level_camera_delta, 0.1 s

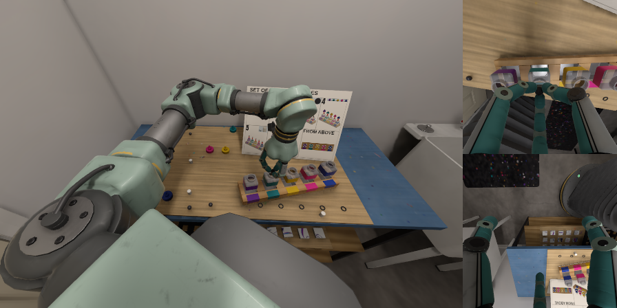R 520 278 -43, 0 100 0, -84 0 54, 142, tips 0 -82 147, 71 41 147, -71 41 147. L 142 421 316, 0 100 -1, 78 1 63, 11, tips 0 12 146, 13 -7 146, -11 -7 146. Base. Head 32 47. Camera 556, 0 73 68, 100 0 0

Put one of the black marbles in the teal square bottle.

R499500500 L500502500500500500489t500490495i487507493m512507492 B500500500
